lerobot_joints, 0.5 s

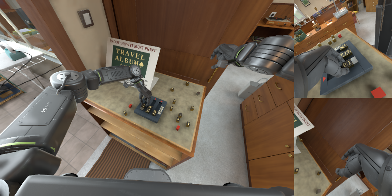R joints 125 72 -110 127 48 -60 68, 541 -267 313, 47 0 -88, 88 0 47, 19, tips 12 17 104, 12 61 105, 6 36 63, -9 34 55, -18 32 50. L joints 85 19 -105 64 135 -76 -75, 493 37 51, -25 10 -96, 41 91 -1, 8, tips 12 -25 104, 13 -55 105, 6 -38 53, -9 -35 47, -18 -35 43. Torso joints 733. Base. Camera 131 2 539, 64 3 -76, 5 -100 0
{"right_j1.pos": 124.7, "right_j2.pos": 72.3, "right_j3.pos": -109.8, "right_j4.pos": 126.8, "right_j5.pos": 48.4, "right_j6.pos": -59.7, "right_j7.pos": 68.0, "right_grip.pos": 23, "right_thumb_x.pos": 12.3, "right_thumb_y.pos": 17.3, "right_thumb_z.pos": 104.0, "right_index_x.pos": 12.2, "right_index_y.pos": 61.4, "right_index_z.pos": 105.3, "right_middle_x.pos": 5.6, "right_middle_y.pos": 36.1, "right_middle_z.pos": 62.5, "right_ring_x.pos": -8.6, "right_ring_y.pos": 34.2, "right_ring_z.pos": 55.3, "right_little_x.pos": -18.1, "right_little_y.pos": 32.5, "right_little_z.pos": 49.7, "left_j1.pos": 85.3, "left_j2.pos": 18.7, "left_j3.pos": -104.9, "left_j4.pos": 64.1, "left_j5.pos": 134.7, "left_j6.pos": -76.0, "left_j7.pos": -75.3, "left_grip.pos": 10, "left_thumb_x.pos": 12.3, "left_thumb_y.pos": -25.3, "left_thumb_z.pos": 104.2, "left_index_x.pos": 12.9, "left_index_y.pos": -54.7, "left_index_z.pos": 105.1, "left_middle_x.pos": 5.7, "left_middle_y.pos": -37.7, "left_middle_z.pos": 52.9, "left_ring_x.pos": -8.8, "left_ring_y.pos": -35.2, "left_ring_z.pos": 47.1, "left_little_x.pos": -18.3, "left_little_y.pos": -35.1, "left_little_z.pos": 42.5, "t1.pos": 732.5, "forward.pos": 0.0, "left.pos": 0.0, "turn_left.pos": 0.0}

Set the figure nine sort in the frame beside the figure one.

{"right_j1.pos": 124.7, "right_j2.pos": 72.3, "right_j3.pos": -109.8, "right_j4.pos": 126.8, "right_j5.pos": 48.4, "right_j6.pos": -59.7, "right_j7.pos": 68.0, "right_grip.pos": 23, "right_thumb_x.pos": 12.4, "right_thumb_y.pos": 17.2, "right_thumb_z.pos": 104.0, "right_index_x.pos": 12.1, "right_index_y.pos": 61.3, "right_index_z.pos": 105.2, "right_middle_x.pos": 5.6, "right_middle_y.pos": 36.2, "right_middle_z.pos": 62.7, "right_ring_x.pos": -8.6, "right_ring_y.pos": 34.2, "right_ring_z.pos": 55.3, "right_little_x.pos": -17.9, "right_little_y.pos": 32.5, "right_little_z.pos": 49.8, "left_j1.pos": 85.2, "left_j2.pos": 18.8, "left_j3.pos": -104.9, "left_j4.pos": 64.3, "left_j5.pos": 134.6, "left_j6.pos": -75.9, "left_j7.pos": -75.3, "left_grip.pos": 17, "left_thumb_x.pos": 12.0, "left_thumb_y.pos": -21.5, "left_thumb_z.pos": 104.5, "left_index_x.pos": 12.6, "left_index_y.pos": -58.6, "left_index_z.pos": 105.4, "left_middle_x.pos": 5.7, "left_middle_y.pos": -37.7, "left_middle_z.pos": 52.9, "left_ring_x.pos": -9.0, "left_ring_y.pos": -35.4, "left_ring_z.pos": 47.0, "left_little_x.pos": -17.9, "left_little_y.pos": -35.1, "left_little_z.pos": 42.4, "t1.pos": 732.5, "forward.pos": 0.0, "left.pos": -0.1, "turn_left.pos": 0.0}
